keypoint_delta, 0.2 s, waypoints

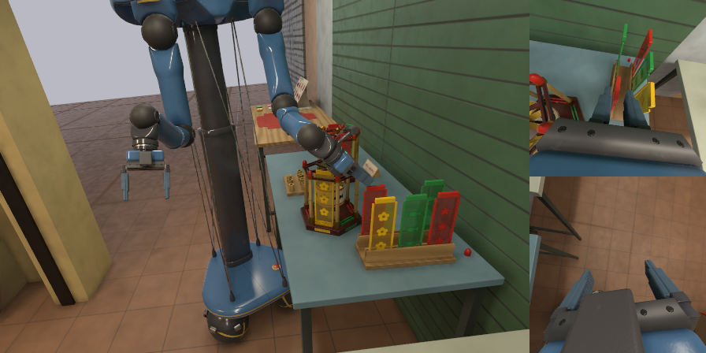R -359 360 711, -1 85 -52, -92 -22 -34, 94. L 272 412 810, 75 67 1, 2 0 -100, 24. Base. Camera 1447, -4 42 91, 100 9 0

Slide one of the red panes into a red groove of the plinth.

R500499500500502502501502500 L501500502498501497499501497 B500500500
